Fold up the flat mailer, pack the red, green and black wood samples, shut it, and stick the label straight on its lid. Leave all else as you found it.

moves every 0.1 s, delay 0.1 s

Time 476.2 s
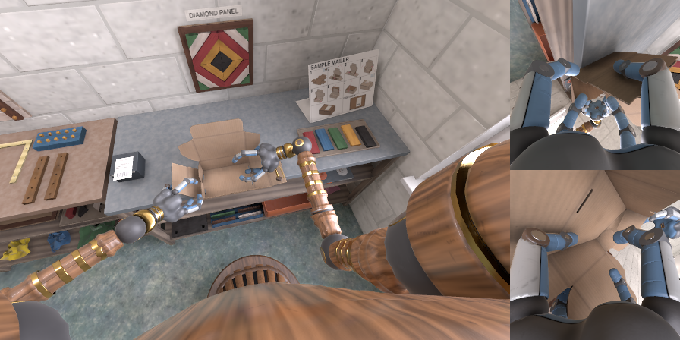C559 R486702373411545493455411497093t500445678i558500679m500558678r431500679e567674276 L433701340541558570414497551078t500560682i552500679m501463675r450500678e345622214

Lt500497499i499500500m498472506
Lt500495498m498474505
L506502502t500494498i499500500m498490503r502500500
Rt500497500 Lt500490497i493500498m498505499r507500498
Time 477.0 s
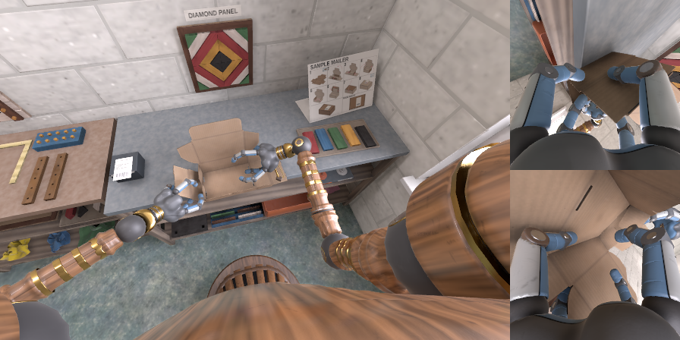C559 R485702373411545493455411496099t500443679i561500679m500562679r432500679e567674276 L434701340541558570415498552058t500543676i537500675m499465674r464500675e344621216

Lt500499501i502500502m501498502r498500502
L501501499500502502500t500500501i503500502m501497503r497500502
L501502496499508505500t500504501i507500502m501491503r492500502
L500502493498513508500t500506501i510500502m501487503r490500502
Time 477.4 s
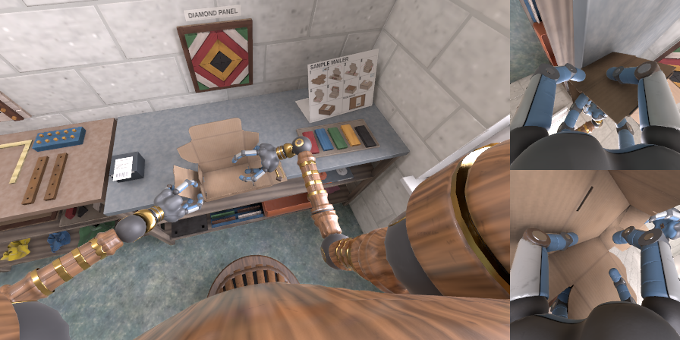C559 R485702373411545493455411496092t500446679i556500679m500558679r432500679e567674276 L434702339542559569416497554059t500543677i539500676m499465676r462500676e344621216

L498502491497517510500t500511501i516500502m501481502r484500502
L497502490496520511500t500504501i507500501m500490501r492500501
L496501490496522513500t500508501i508500501m500490501r491500501
L494501490495524514500m500495500e493430579
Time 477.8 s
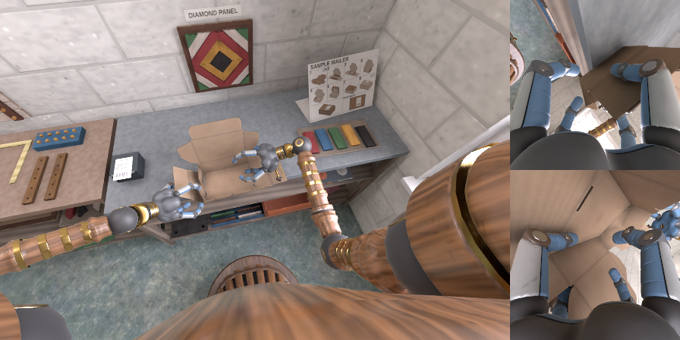C559 R485703373411545493455411497092t500446679i556500679m500558679r432500679e567674276 L433703334549569554435488575084t500553679i551500678m500449679r449500678e333601237

L492501490495526514500t500511500i510500500m500491500r491500500e505429582
L492500492495523512500t500505500i504500500m500496500r496500500e514437575
L494499495496518510500t500509499i508500500m500493500r493500500e518452560
L495499496497514508500t500507499i506500500m500494500r494500500e517466544
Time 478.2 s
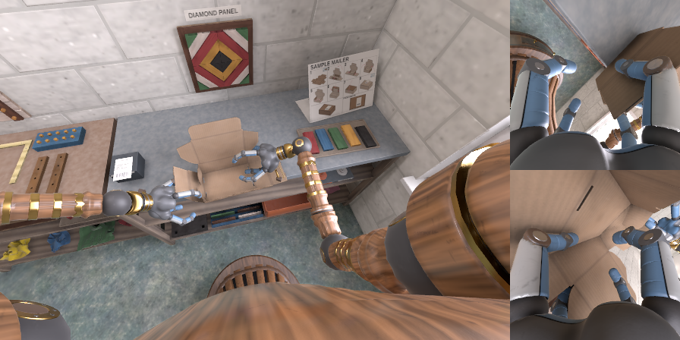C559 R485703373411545493455411497091t500446679i556500679m500558679r432501679e566674275 L429704329549581532467483593102t500562679i559500679m500441679r441500679e334573268

L495499496497512507500t500506499e514476531
L495499496497512507500t500505500i504500500m500495500r495500500e513480526
L495499497497514508500t500504500i504500500m500496500r496500500e514481526
L494499497497515508500e515480526
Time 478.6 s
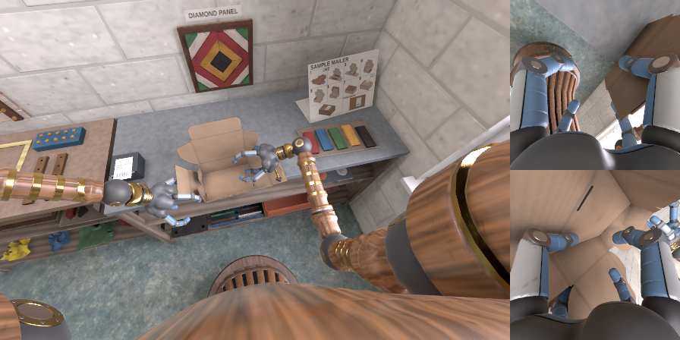C559 R485703373411545493455411497091t500446679i556500679m500558679r432501679e566674275 L427704328545587520487484598117t500571678i565500679m500435679r435500679e339562281

L495499496497516508500t500503500i505500500m500496500r496500500e516481526
L493498495497517510500t500505500i506500500m500494500r494500500e518480527
L492497495497519511500t500503500i504500500m500496500r496500500e517483524
L493497496496518510500t500503500i504500500m500496500r496500500e512493516
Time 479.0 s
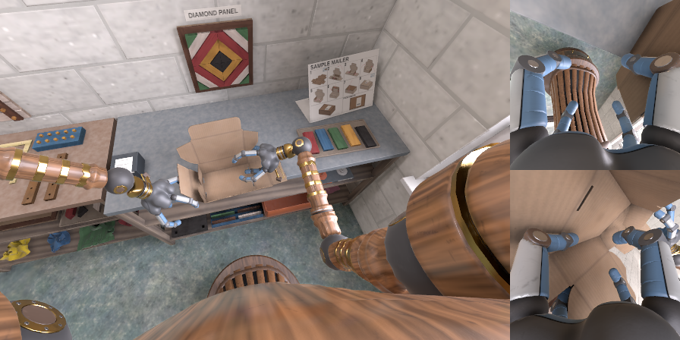C559 R485703373411545493455411497091t500446679i556500679m500558679r432501679e566674275 L423704326536593506514488598127t500576678i571500679m500429679r429500679e345554290

L494497499497515508500e507500509
L497498500498509505500t500501501e504501506
Lt500499501
hold
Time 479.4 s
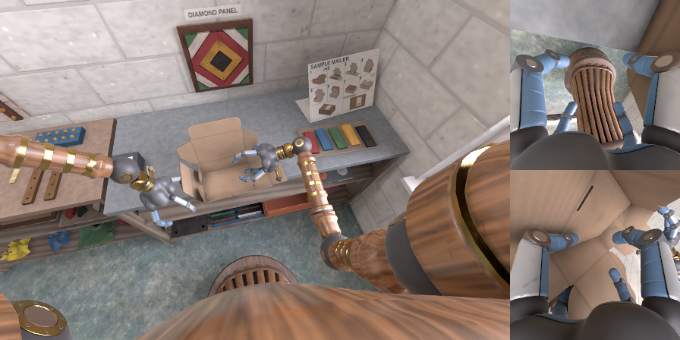C559 R485702373411545493455411497091t500447679i556500679m500558679r432501679e566674275 L420702325527596497532494594131t500577679i573500679m500427679r427500679e348551294

L500500499t500498500
Lt500498500
Lt500498500
hold
L500500498t500499500
hold
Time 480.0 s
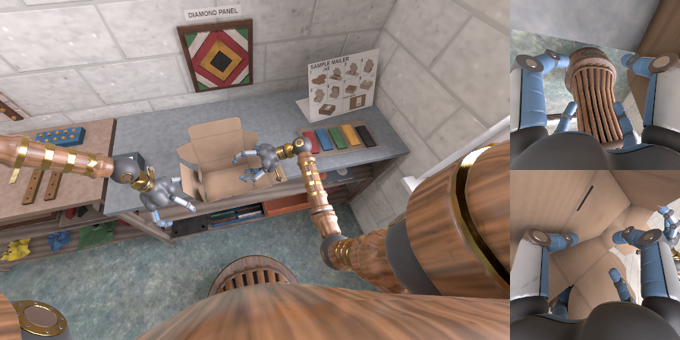C559 R485702373411545493455411497091t500447679i556500679m500558679r432501679e566674275 L420703325527596496532494595128t500574679i574500679m500427679r427500679e348552295

hold
Lt500499499
hold
R496507495
R497506496
R498506497
R499507498
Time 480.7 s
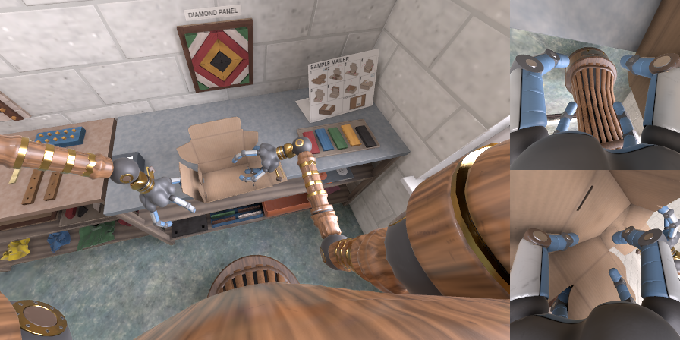C559 R485702373411544493456410497091t500447679i556500679m500558679r431500679e567674275 L420703324527596496532494595127t500573678i574500679m500427679r427500679e348552294

R499507498 Lt500501500
R499507498 Lt500501501
hold
hold
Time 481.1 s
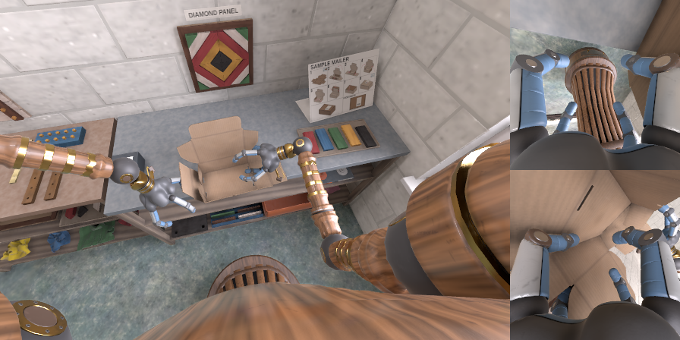C559 R486702373410544493456410498090t500448679i556500679m500558679r431501679e567674275 L420703325527596497532494595128t500574679i574500679m500427679r427500679e348552295

hold
Rt500495500i501500500
R499506497500498507500t500492500i504500500m500503500r503499500
R499506496501498508500t500488500i508500500m500506500
R499505496502499508500t500487500i508500500m500507500
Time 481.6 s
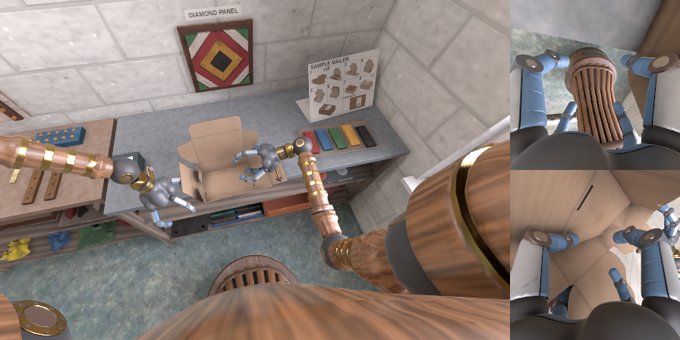C559 R486702373410544493456410498092t500447679i558500679m500559679r431500679e567674275 L420703325527596497532494595128t500574679i574500679m500427679r427500679e348552294

R499506496503499507500t500486500r504501499 Lt500500499
R500507496503498507500t500486500r505502500
R501507496503498507500t500486499
R501507497503498507500t500485499m500501500r506505499
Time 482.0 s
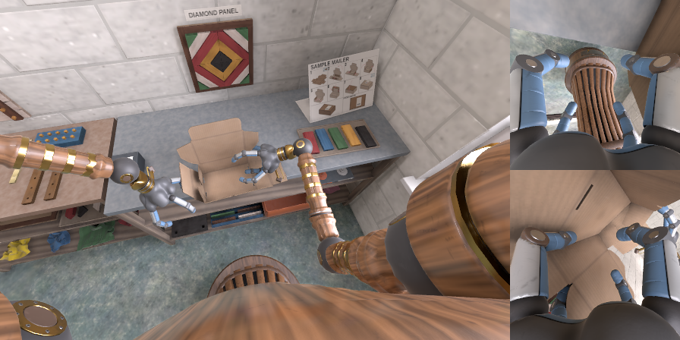C559 R486702373410543495458410494103t500442679i565500679m500564679r432496679e564674273 L420703325527596496532494595127t500573678i574500679m500427679r427500679e348552295

R501507497t500484499r506506499
Rt500483498r506507499
Rt500483498r506508499
Rt500482498r505507500
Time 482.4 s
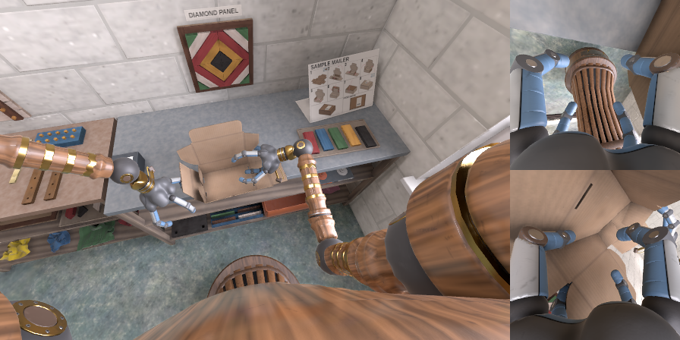C559 R485701372409542496459409493106t500439679i565500679m500565679r434498678e563675272 L420703325527596496532494595127t500574678i574500679m500427679r427500679e348552295

Rr505506500 Lt500501501
Rt500482498r505506500
Rt500481498 Lt500499500i499500500m500501500r501500500
L505501498502499502500t500497500i495500500m500505500r505500500e498506498
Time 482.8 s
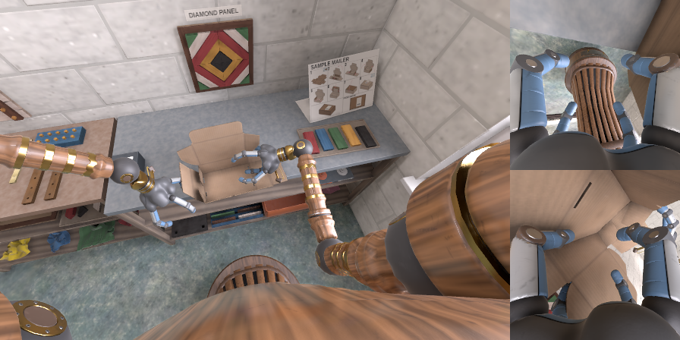C559 R485701372409541496459409493108t500438678i565500679m500565679r435501679e563675272 L420703325527596496532494595128t500575679i574500679m500427679r427500679e348552295

Rt500481499 L511502497505497504500t500489499i485500499m500516499r515500499e493513493
Rt500480499r504503500 L514502496508496504500t500481498i473500496m500527496r526500496e487526483
L515502497509496504500t500501500i504500500m500496500r496500500e483536476
Rt500479499 L517502498509494506500t500505501i509500501m500490501r491500501e484545474
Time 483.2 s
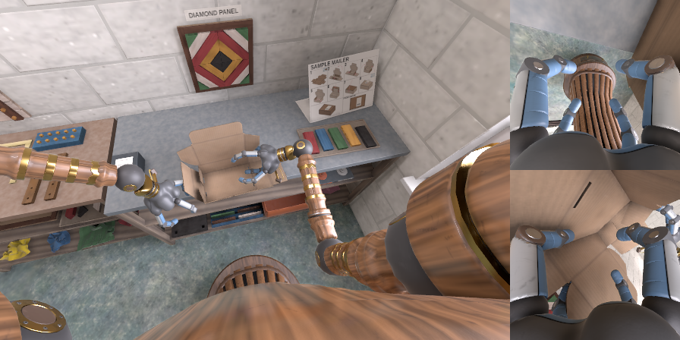C559 R485701372409541496459409493108t500437678i565500679m500565679r435502679e563674272 L424704324522597505528488595094t500560678i555500677m500446677r445500677e345558291

Rr503502500 L522501500511491509500t500508501m500488502
Rt500478499 L526500502513489510500t500499500i500500501m500500501r500500501
L526498504512488510500t500498500i498500500m500502500r502500500
Rt500477499r503501500 L521496504510489509500t500496500i496500500m500504500r504500500
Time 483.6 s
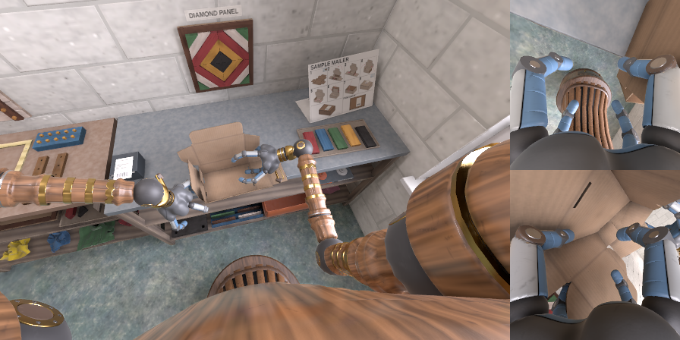C559 R485701373409541496460409492108t500437678i565500679m500565679r435501679e563675273 L432705325508597523516476596113t500567679i566500679m500434679r434500679e342580283

L515494505509492507500t500498500
Rt500476499 L510494505508495506500t500490499i486500498m500514498r514500498
L506495505506497506500t500480496i471500493m500529493r529500493
R503510498500497505500t500475499r503501500 L504495506506498506500t500469490i457500484m500543484r543500484
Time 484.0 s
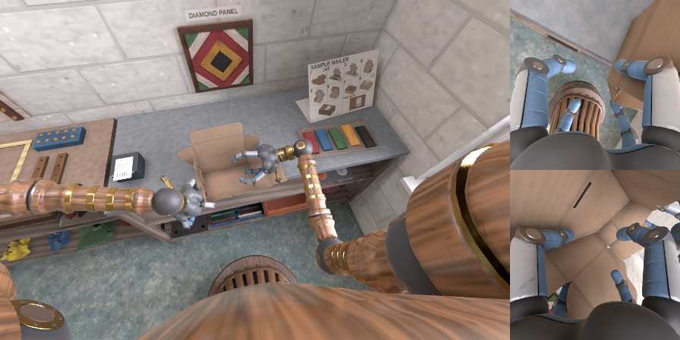C559 R485701372409541496460409492108t500437678i565500679m500565679r435501679e563675272 L437702328496593535508465593095t500559678i556500678m500444678r443500678e346594286

R503510498500496505500t500475498 L503495506507500505500t500471490i463500485m500537485r538500485
R503511498500496504500t500475498 L503496505507502504500t500486497i485500496m500515496r516501496
R503511498500496504500t500474498r503501499 L503497504508503504500t500516509i525500513m500474513r475500513
R503511498500495504500 L503497504510505503500t500526511i532500514m500468514r468500514
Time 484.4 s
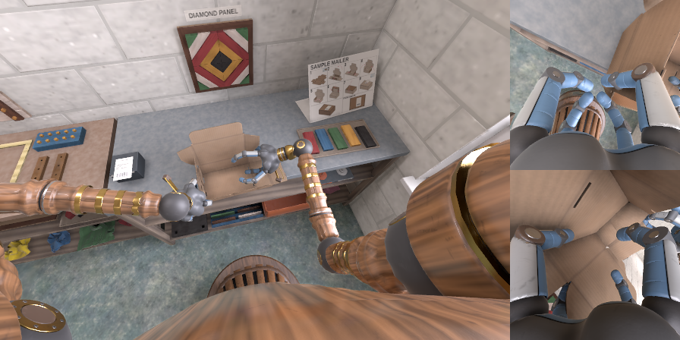C559 R485701372409540494460409492109t500436678i565500679m500565679r435500679e564674274 L437700331490589545511457589030t500529671i520500666m500480667r480500667e349597289

Rt500474498 L503498503511507502500t500525508r468501512e498505495
R501511498500495504500t500474499 L504501504510509501500t500512503i508500502m500492502r472501509
L504503504509510500500m500499501r474501508
R500511498500496505500t500473499r503501500 L503504506508511498500t500502500i502500501m500498501r472501506
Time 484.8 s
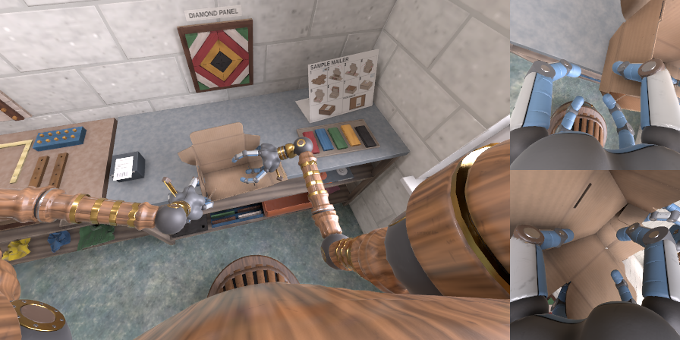C559 R486701373409541491460409491109t500436678i565500679m500565679r434500678e567674277 L438698333495581558522444580086t500557681i548500678m500452679r458500677e348597287

L500503507506514496500t500501499m500498500r480500502
R501511497t500472499 L498502506503515495500t500500499e486476487
L499501503501509497500t500501500i501500500r496499500e491485492
Lt500497499i496500499m500504499r505499498
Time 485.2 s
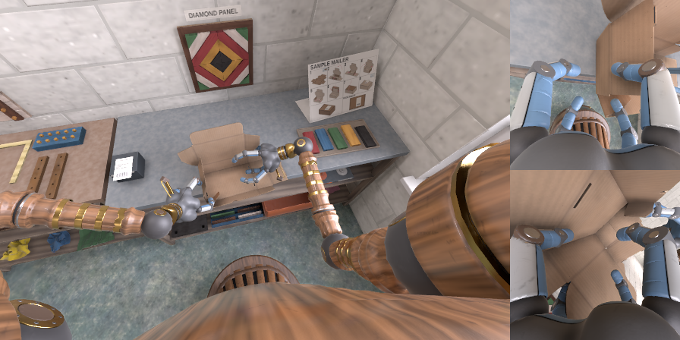C559 R486701372409541491460409491109t500436678i565500679m500565679r434500679e568674276 L438699335511576564533436570084t500554679i550500679m500450679r436501681e343591282

Lt500489497i487500496m500513496r519499495
L503500500t500482495i478500493m500522493r529499492
Rt500472499 Lt500484495i480500493m500520493r526500493
R500511498500496504500 Lt500495499i494500498m500506499r512500498
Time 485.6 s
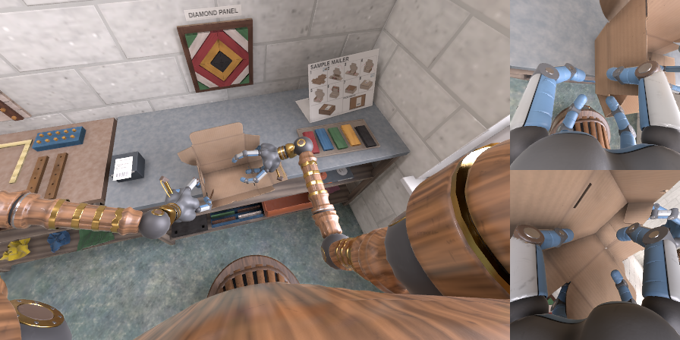C559 R486700372409540491460409491109t500436678i565500679m500565679r434500679e567674276 L438699335512576564533436570054t500539676i534500674m500466674r459500675e342590281

Lt500500501i500500502m500500502r501500501
Rr504502501 Lt500504503i506500504m500494504r495500502
L501500501500500501500t500502503i503500503m500497503r497500502
Rt500472500 L501500501t500502502i502500502m500497502r497500502
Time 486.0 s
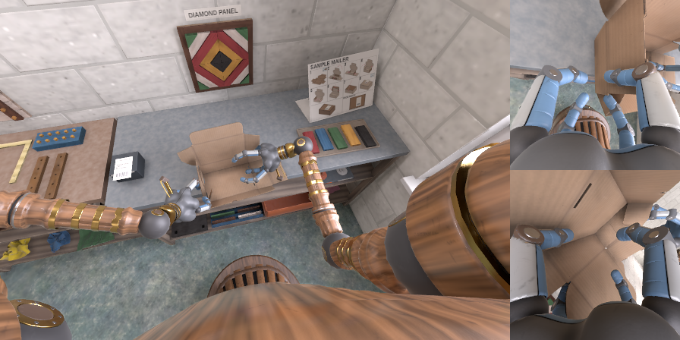C559 R486700372409540490460409491109t500436678i565500679m500565679r434500679e568674277 L438699335513576564533436570048t500536675i532500675m500468675r461500675e342589282

Li501500501
Lt500501501i501500501m500499501r498500501
Rr503501499 Lt500502501i502500501m500498501r498500501
Rt500473499 L500501501499501501500m500498501r497500501
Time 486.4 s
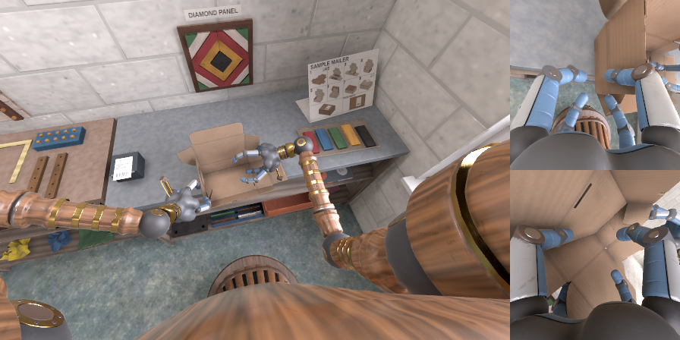C559 R486700372409540490461409491109t500436678i565500679m500565679r435500680e568673277 L438699335512576564533436570053t500537677i534500677m500465677r459500677e342589282

L496501499496508504500t500505501i506500501m500495501r495500501e500481508
L492502497493515507500t500504501i506500501m500494501r499500501e501463516
Rt500473500 L489503496489518506500t500509501i512500501m500488501r495500501e504452520
L489504496486517504500t500504501i506500501m500494501r499500501e506451520
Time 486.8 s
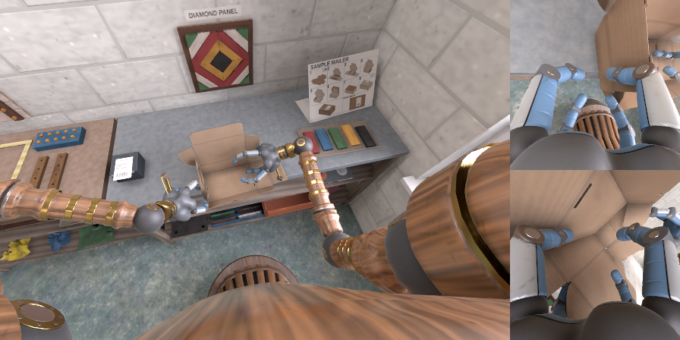C559 R486701372409540490460409490109t500436678i565500679m500565679r435500679e568674277 L435700334517582555548444568063t500542678i540500678m500460678r456500678e343581285

L492504495487510502500t500509500i509500500m500491500r494500500e509463519
L496503493489503501500t500505500i503500500m500497500r498500500e511476518
L498504493491499501500t500510500i508500500m500492500r493500500e509485515
L500505493493498501500t500506500i503500500m500497500r497500500e507494511
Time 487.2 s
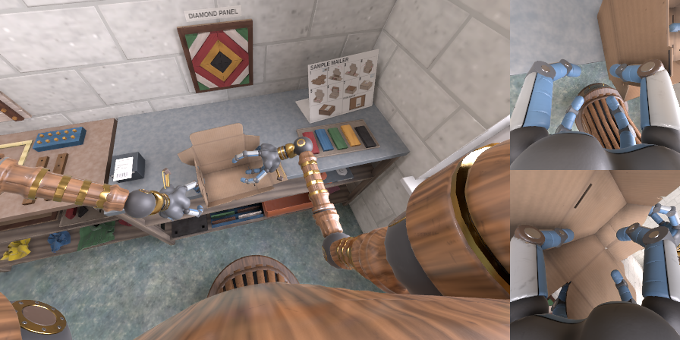C559 R486701372409541490460409490109t500436678i565500679m500565679r435500679e568673277 L432703330520590538557458570080t500551679i549500679m500451679r451500679e345566292

L500505493495497502500t500510499i508500500m500492500r492500500e505499508
Rt500473499 L500505493495497502500t500505499i504500500m500496500r496500500e506501508
L500504493496497502500t500509499i508500500m500492500r492500500
L500504493497496502500t500506500i505500500r495500500
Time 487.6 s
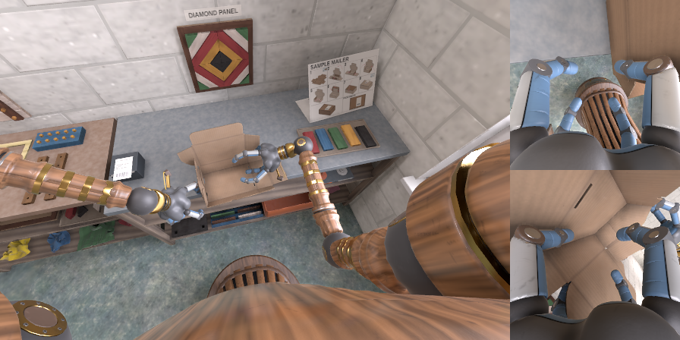C559 R486700372409541490460409490109t500436678i565500679m500565679r435500679e568673277 L431705327517593532555464576097t500561678i556500679m500444679r444500679e347564295

L501503493497495502500t500511500i509500500m500491500r491500500e502507502
Rt500474499 L501503493498495502500t500506500i506500500m500494500r494500500e497511496
L500502494499496502500t500510500i509500500m500491500r491500500e495515491
Rr503500499 L500502494499497501500t500513500i512500500m500488500r488500500e494514489
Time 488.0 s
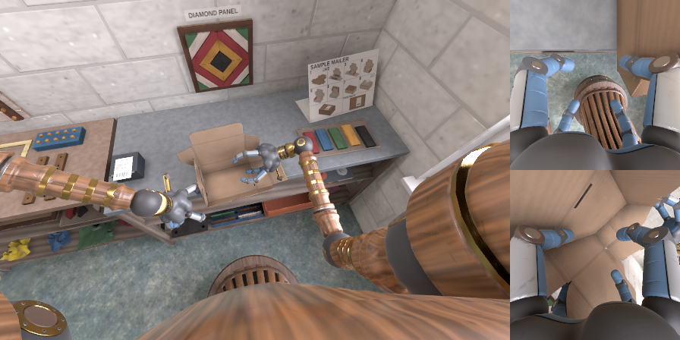C559 R486701372409541490460409490109t500436678i565500679m500565679r435500679e568673277 L431706324512595530550468581116t500571678i564500679m500436679r436500679e347568295

Rt500474500 Lt500518499i516500500m500484500r484500500
Lt500515499
Lt500511499
Lt500505500
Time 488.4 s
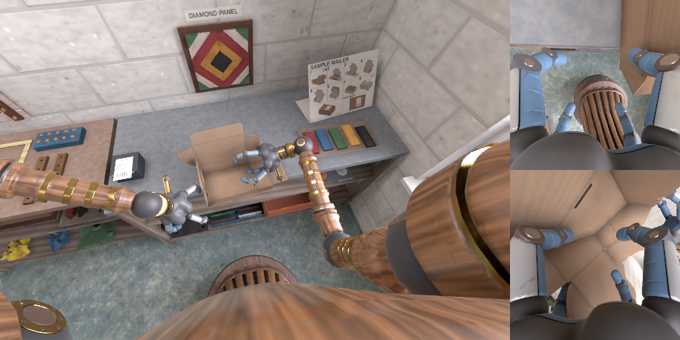C559 R486701372409541490460409490109t500436678i565500679m500565679r434500678e568673277 L431707323511595529548469582148t500587678i580500679m500420679r420500679e346572292

L502500500501498500500t500504500
L505500497503492501500t500502500e490531478
L508500495504485501500t500500501e488549467
L510499494503482501500t500499501e497546478
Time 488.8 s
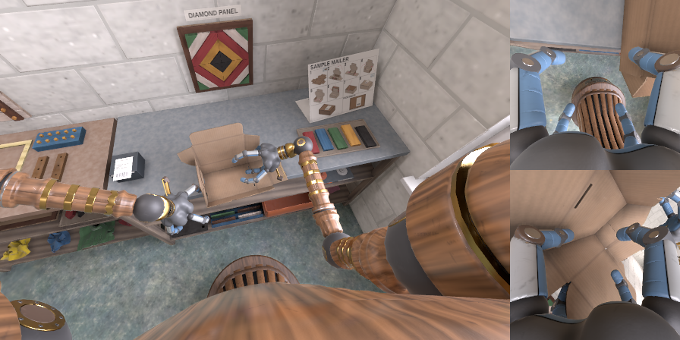C559 R486701372409541490460409490109t500436678i565500679m500565679r434500678e568673277 L431707322508594532541467585151t500589678i581500679m500419679r419500679e343577288

Rr504500500 L512498496501482502500t500495501i497500500m500503500r503500500e507538494
L513497500501484502500t500492500i495500500m500505500r505500500
L513497503501486502500t500490500i493500500m500507500r505500500
L509497506501490502500t500488500r505500500
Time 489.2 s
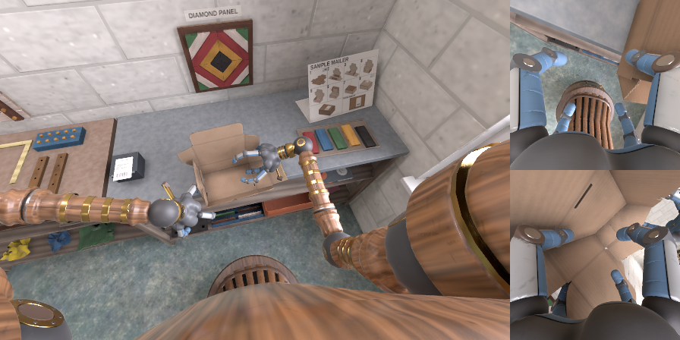C559 R486701372409541490460409490109t500436678i565500679m500565679r435500679e568673277 L436706321498594535519466592140t500582679i578500679m500422679r422500679e344594282

Rt500475499 L505496509502493502500t500490500i493500500m500507500r507500500
L504495509502495501500t500493500i495500500r511500500
Rr503501500 L503495509501497500500t500493500i493500500m500507500r507500500
L502495509501498500500t500496500r505500500
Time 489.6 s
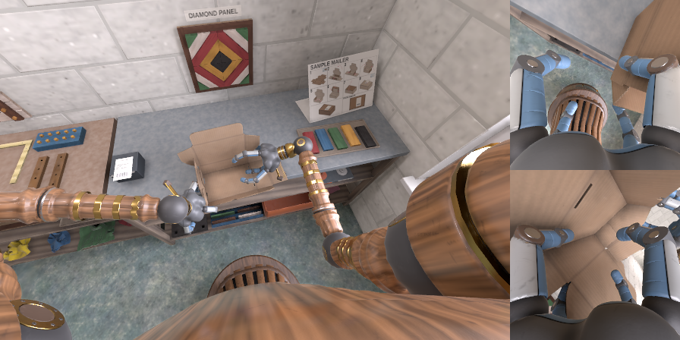C559 R486701372409541490460409490109t500436678i565500679m500565679r435500679e568673277 L438704325493593537509464593121t500569679i571500679m500429679r431500679e348600284

L502495509502498500500t500495500i493500500m500507500r505500500
Rt500475500 L501495508t500495500r505500500
L501494507501500501500t500495500i493500500m500507500r505500500
L502494506503501503500t500495500r505501500
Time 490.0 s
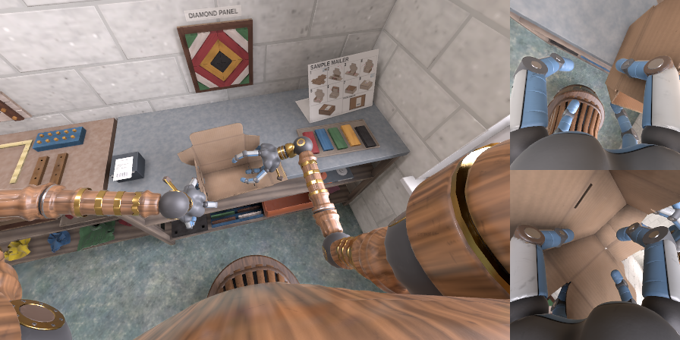C559 R486701372409541490460409490109t500436678i565500679m500565679r434500679e568673277 L438702328492592538507462592107t500562679i564500679m500436679r436499679e348600285

L502495505505501504500t500495500i495500500m500505500r505501500
L502497503504500502500t500496500i495500500m500505500r505501500
L502498501502500501500r505501500
Lt500489497i484500496m500516496r516501496
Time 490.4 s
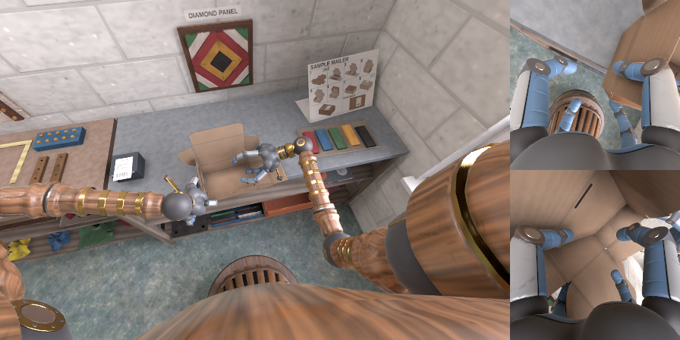C559 R486701372409541490460409490109t500436678i565500679m500565679r434500679e568673277 L438700330489590543509458590095t500557679i558500679m500442679r441499679e349601287

Lt500479494i471500491m500528491r529501491
Lt500483495
Lt500497499i494500499m500506499r509501498
Lt500507502i509500504m500491504r493501504
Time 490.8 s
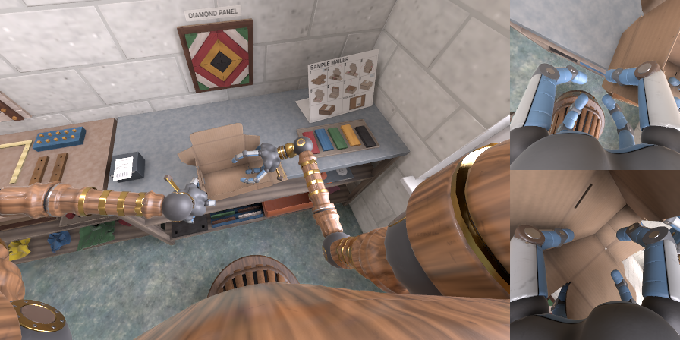C559 R486701372409541490460409490109t500436678i565500679m500565679r434500679e568673277 L438700330489589543510458590051t500538674i531500671m500468671r467499671e350601288

Lt500510503i514500505m500486505r487501505
L504500499504498501500i510500503r490501504
Rr504501501 L509500496511494504500t500503503i507500504m500493504r492501504
L509499497512498504500t500504503i507500503m500494503r490501504
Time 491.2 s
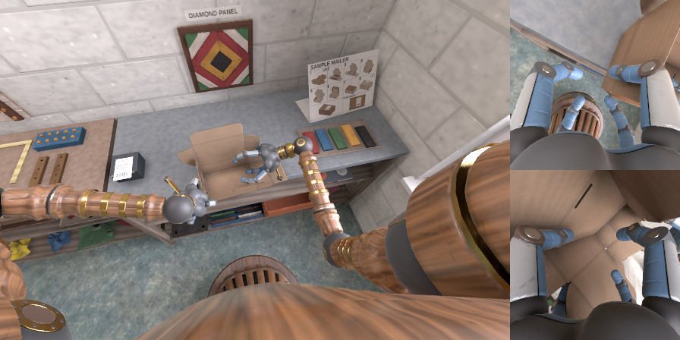C559 R486701372409541490460409490109t500436678i565500679m500565679r434500679e568673277 L439700330487587547508454588074t500548677i545500677m500455676r456499676e350602287

L503497503508509501500r493501502
L497498507505516499500m500498500e485474496
Rr503500499 L496500508505517497500i501500500
L498501507506516495500t500501500r500502500
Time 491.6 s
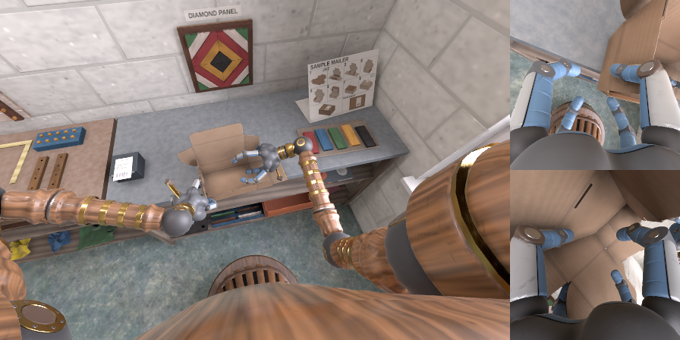C559 R486701372409541490460409490109t500436678i565500679m500565679r435500680e568673277 L439699332493581559520444580081t500550680i550500679m500450679r448499679e350602288

L499501506506515495500r501502500
L500501504504512497500r502503499
Lt500504500r503503499
Rt500476499 L503499501500502499500t500505501r504503499
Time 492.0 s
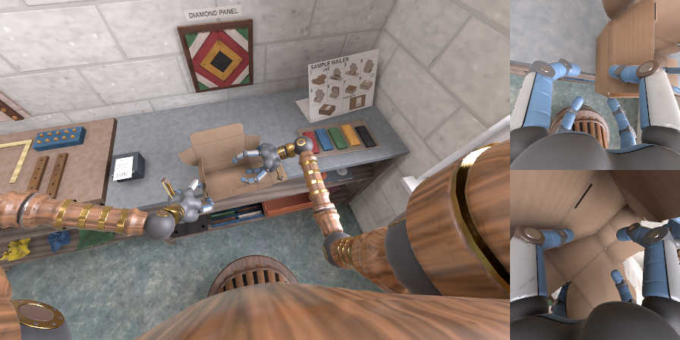C559 R486701372409541490460409490109t500436678i565500679m500565679r435500679e569673277 L439700334509576564531437571079t500548679i550500679m500450679r447499679e344592283

Rr503501499 L504499501t500505501r505503499
Lt500506501
Rt500476500 L503500503502505498500r505503499e492504483
Rr502501500 L503502507505514494500t500506501r505503499e481506456
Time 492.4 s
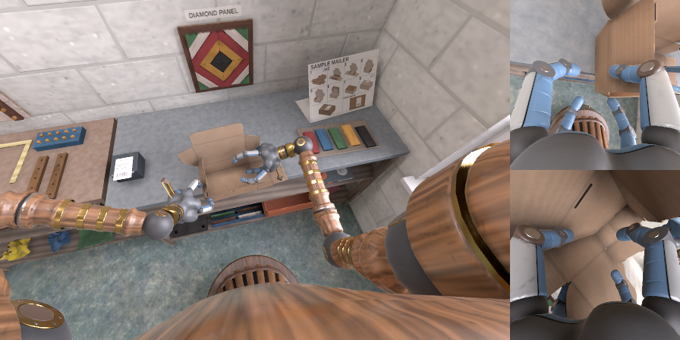C559 R486701372409541490460409490109t500436678i565500679m500565679r435500679e569673277 L439700334511576564532437571079t500549678i550500679m500450679r448499679e344592283

L503503509507520490500r505503499e478501448
L501503510507522489500e483493460
L501504510505522489500t500505501e488494469
L501504509502521490500t500504501
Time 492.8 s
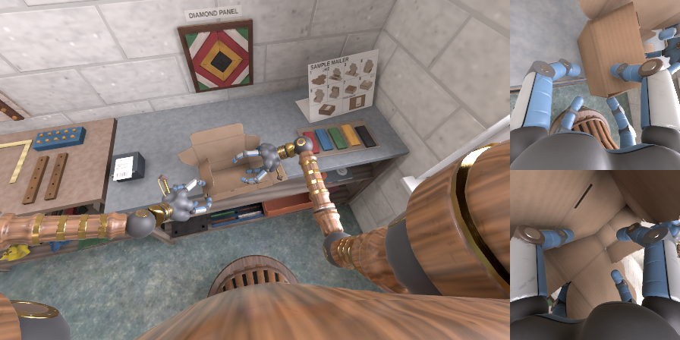C559 R486701373409541490460409490109t500436678i565500679m500565679r435500679e569673278 L440701338539567563540426553082t500552679i550500679m500450679r450500679e336592265

L501503508500519492500t500504501r502502500
L501502507499516494500t500497500i494500499m500505499r505500499
L502502507498515497500t500493499i491500498m500508498r508499498
L503501507497512499500t500493498i491500497m500508498r509499497
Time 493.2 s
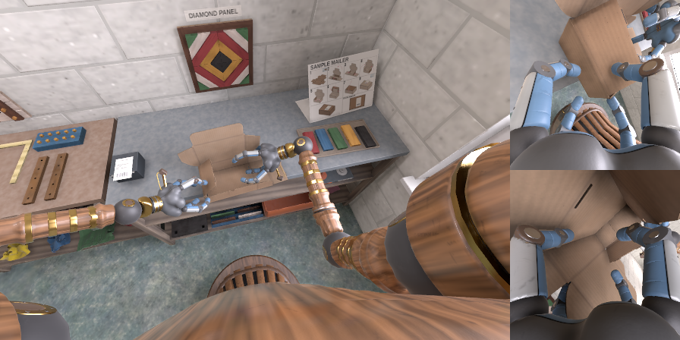C559 R486701372409541490460409490109t500436678i565500679m500565679r435500679e569673278 L441702340562561550545421541082t500553679i547500679m500452678r451501679e334592258

L504501506497509500500t500492498i492500497m500508498r511499497
L505501505497506502500i494500499r509500498
L506501503496503504500t500496499i499500500m500501500r505500499
L505500503497501504500t500499500i502500501m500498501r503501500
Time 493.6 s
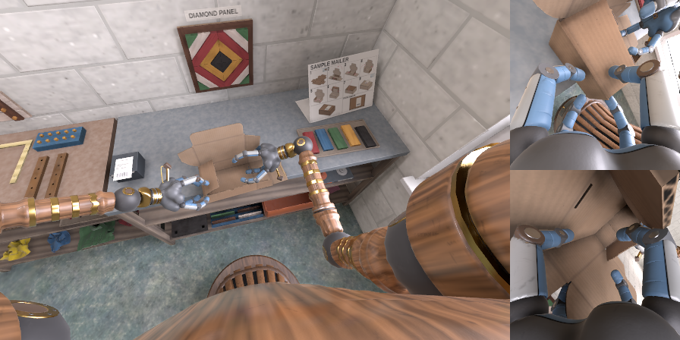C559 R486701372409541490460409490109t500436678i564500679m500565679r435500679e569673278 L443702342567563539550423539066t500546677i538500676m500461676r456499677e335588265

Lt500501501i504500502m500496502r501501501
Ri502500500 Li505500502m500496502r500501501
Lt500503501m500496501r500501500
Li504501501r499501500
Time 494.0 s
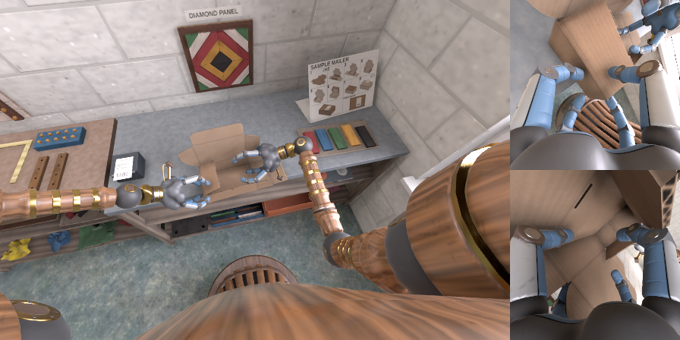C559 R486701372409541490460409490109t500436678i565500679m500565679r435500679e569673278 L443702342566565537552425540070t500546678i541499678m500457678r455499678e337584271

Lm500498500
Li503501501
Ri502500500 Lm500499500
hold
Ri502499500
Ri502499500 Lt500502501
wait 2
Rr503500500 L505500500497497503500
L507499498495492506500m500499500
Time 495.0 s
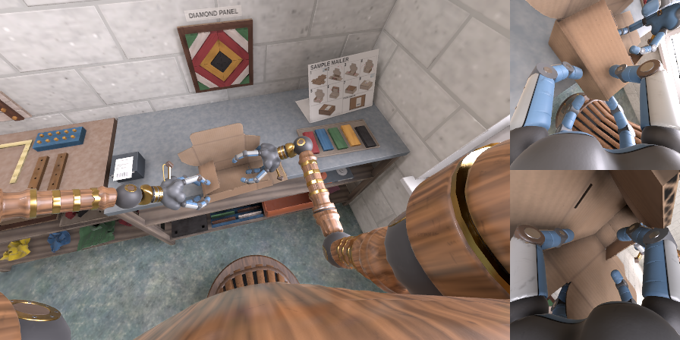C559 R486701372409541490460409490109t500436678i565500679m500565679r435500679e569673277 L443702342566565537552425540075t500549678i544499678m500454678r454500678e337584272

L510499498492490509500
L510499500490489511500i504500500m500497500r497500500e530460560
L510500501488488512500i505500500m500496500r495500500e534466556
Re505499503 L509502499486488512500t500502500i506501500e538470552
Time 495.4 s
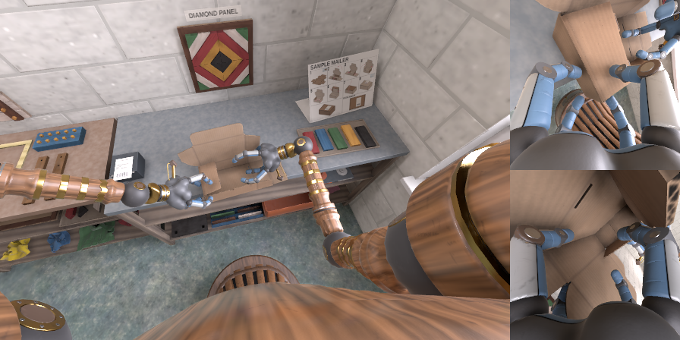C559 R486701372409541490460409490109t500436678i566500679m500565679r435500679e569673277 L445702341553576538553435554077t500549678i546499679m500453678r454500678e344570291

Ri499500500 L508502499485488511500i503501500e542471550
L507502500485489511500i501500500e545472547
L507504500485491511500t500501501e546475543
L506504501485494510500e545478537
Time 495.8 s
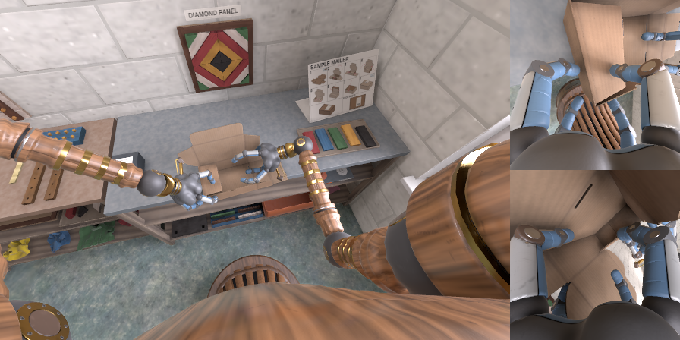C559 R486701372409541490460409490109t500436678i566500679m500565679r435500679e569673277 L447703341535589528550457575081t500550678i551500679m500450678r449500678e360558310

L504504500487496509500e540481530
Rt500475500 L502502500492498506500e526490518
Li499500500
hold
